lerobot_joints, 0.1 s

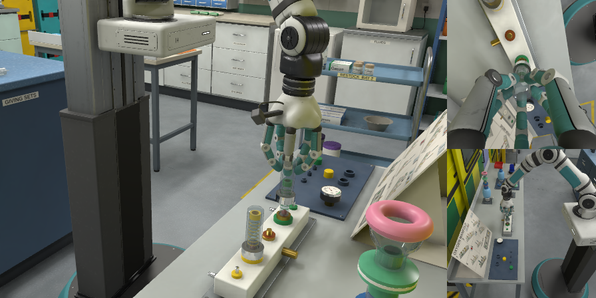R joints 29 46 97 0 38 -126, 546 -274 163, -1 0 -100, -12 99 0, 23, tips 0 -19 147, 19 -6 146, 12 16 146, -11 16 147, -18 -6 146. Torso joints 814. Base. Camera 720 -1065 515, -35 86 -38, 92 39 4
{"j1.pos": 29.4, "j2.pos": 45.7, "j3.pos": 96.6, "j4.pos": -0.3, "j5.pos": 37.9, "j6.pos": -126.1, "grip.pos": 15, "thumb_x.pos": 0.0, "thumb_y.pos": -18.8, "thumb_z.pos": 146.9, "index_x.pos": 19.3, "index_y.pos": -6.2, "index_z.pos": 145.9, "middle_x.pos": 11.9, "middle_y.pos": 16.5, "middle_z.pos": 146.1, "ring_x.pos": -11.5, "ring_y.pos": 16.5, "ring_z.pos": 147.1, "little_x.pos": -18.0, "little_y.pos": -5.9, "little_z.pos": 146.2, "t1.pos": 814.2, "forward.pos": 0.0, "left.pos": 0.0, "turn_left.pos": 0.0}

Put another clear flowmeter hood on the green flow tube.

{"j1.pos": 29.3, "j2.pos": 48.6, "j3.pos": 95.8, "j4.pos": -0.4, "j5.pos": 35.8, "j6.pos": -134.5, "grip.pos": 5, "thumb_x.pos": 0.0, "thumb_y.pos": -5.4, "thumb_z.pos": 139.7, "index_x.pos": 3.0, "index_y.pos": -1.8, "index_z.pos": 136.7, "middle_x.pos": 1.5, "middle_y.pos": 2.2, "middle_z.pos": 135.9, "ring_x.pos": -0.2, "ring_y.pos": -0.8, "ring_z.pos": 135.8, "little_x.pos": -1.8, "little_y.pos": 0.1, "little_z.pos": 136.0, "t1.pos": 814.3, "forward.pos": 0.0, "left.pos": 0.0, "turn_left.pos": 0.0}
